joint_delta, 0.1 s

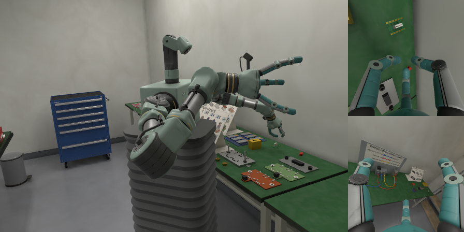R joints 72 66 -35 140 -154 78 -59, 505 -241 1387, 94 32 -7, 33 -94 3, 142, tips 0 -82 147, 71 41 147, -71 41 147. L joints 26 75 -38 74 69 -63 -87, 454 732 920, 34 43 -84, 22 83 52, 26, tips 0 21 146, 18 -10 146, -18 -11 146. Torso joints 456. Base. Camera 513 -1075 1504, -40 88 -24, 91 40 -6

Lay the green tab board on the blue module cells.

R500500500500500500500500 L442499478437421633393501t500500500i500499500m500500500 B500500500
